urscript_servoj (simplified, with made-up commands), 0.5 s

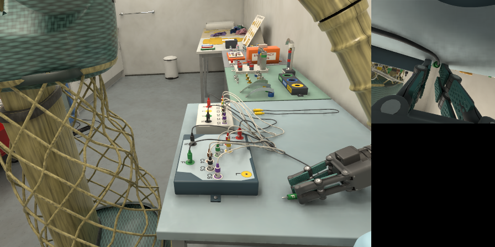R joints 87 15 -11 58 -5 -96 -15, 589 -490 30, -93 7 -36, -8 -100 0, 19. Torso joints 822. Base. Camera 290 -896 424, 10 90 -43, 99 -15 -7
servoj([1.5165, 0.2565, -0.1969, 1.0147, -0.0796, -1.6817, -0.2667])
rq_move(212)
set_torso([0.822])
set_base([0.000, 0.000, 0.0000])

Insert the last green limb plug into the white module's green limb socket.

servoj([1.5227, 0.2582, -0.1976, 1.0217, -0.0768, -1.6779, -0.2628])
rq_move(255)
set_base([0.000, 0.000, -0.0002])
